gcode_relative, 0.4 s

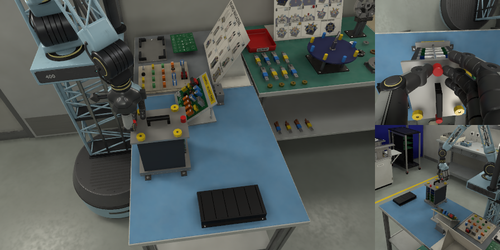R 444 258 239, -10 1 -100, -99 11 10, 15, tips 0 -20 176, 30 28 178, 0 18 177, -30 28 178. Base. Camera 1102 378 928, -66 7 -75, 14 99 -4

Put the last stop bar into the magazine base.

G91 G1 X0.0 Y0.0 Z0.0 A0.0 B0.0 C0.0 S34.5
M100 (thumb) 0.0 -8.4 1.1
M100 (middle) 0.0 11.9 1.7
